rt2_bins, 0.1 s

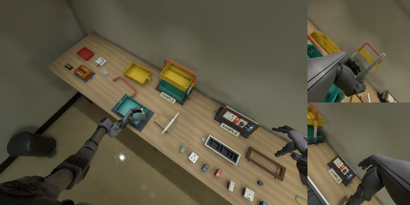R 481 -484 324, 0 0 -100, 100 0 0, 96, tips 15 -12 123, 26 105 124, 5 106 125, -16 106 122, -40 102 103. L 450 181 124, 34 -94 -2, -93 -34 -14, 31, tips 15 -24 125, 23 -70 125, 5 -70 125, -13 -70 122, -33 -71 109. Base. Head 20 66. Camera 216 20 936, 38 14 -91, 34 -94 0

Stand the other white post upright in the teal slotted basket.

0 128 128 128 128 128 128 0 128 128 128 128 128 128 128 128 128 128 128 128 128 128 128 125 136 128 128 128 128 148 128 130 128 128 126 128 128 126 128 127 126 128 128 126 128 128 128 128 128 128
